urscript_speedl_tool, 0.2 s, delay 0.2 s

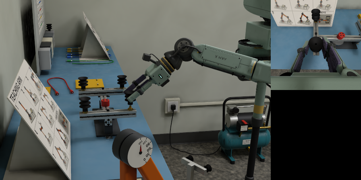R -10 451 1298, -76 64 -12, -16 0 99, 38. Base. Camera 1452, 0 32 95, 100 -1 0

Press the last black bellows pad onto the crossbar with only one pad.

speedl(in_tool([-0.008, 0.002, 0.007, 0.00, 0.00, 0.00]), a=5)
rq_move(196)
set_base([0.000, 0.000, 0.00])
